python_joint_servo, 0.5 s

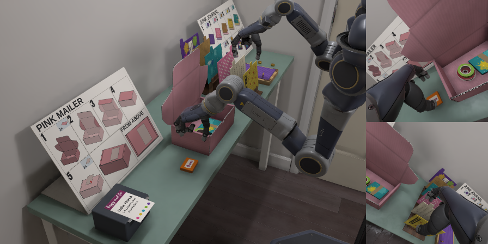R joints 49 45 -52 112 31 -99 22, 493 -237 243, 0 0 -100, 100 1 0, 74, tips 15 2 124, 24 91 125, 6 91 126, -10 41 66, -21 39 59. L joints -29 16 26 101 -11 -76 5, 518 162 106, 3 0 -100, -100 -7 -3, 60, tips 15 -9 124, 24 -85 126, 6 -85 125, -10 -40 66, -22 -39 60. Torso joints 641. Base. Camera 75 1045 815, 40 -73 -56, -88 -48 -1
right.servo_j([0.854, 0.785, -0.908, 1.963, 0.538, -1.726, 0.387])
right.gripper.move(0.074)
right.move_thumb(0.015, 0.002, 0.124)
right.move_index(0.024, 0.091, 0.125)
right.move_middle(0.006, 0.091, 0.126)
right.move_ring(-0.010, 0.041, 0.066)
right.move_little(-0.021, 0.039, 0.059)
left.servo_j([-0.513, 0.275, 0.456, 1.757, -0.188, -1.328, 0.079])
left.gripper.move(0.060)
left.move_thumb(0.015, -0.009, 0.124)
left.move_index(0.024, -0.085, 0.126)
left.move_middle(0.006, -0.085, 0.125)
left.move_ring(-0.010, -0.040, 0.066)
left.move_little(-0.022, -0.039, 0.060)
torso.move(0.641)
base.move(0.000, 0.000, 0.000)

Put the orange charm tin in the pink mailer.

right.move_middle(0.006, 0.092, 0.126)
left.servo_j([-0.447, 0.189, 0.499, 1.714, -0.105, -1.212, 0.021])
left.gripper.move(0.061)
left.move_middle(0.007, -0.085, 0.125)
left.move_little(-0.021, -0.039, 0.059)
